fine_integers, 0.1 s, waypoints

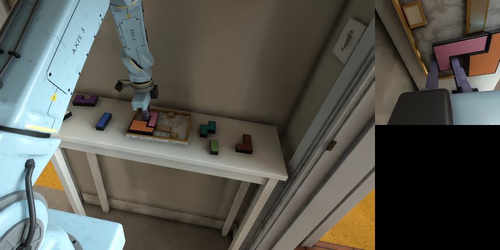R 583 -37 881, 1 -14 -99, -100 -6 0, 24. Camera -17 -231 1351, 77 7 -64, 16 -98 9
58285,-3730,88143,22140,-20765,1566,2428

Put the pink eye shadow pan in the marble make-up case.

58426,-3752,88042,22107,-20906,1599,2933
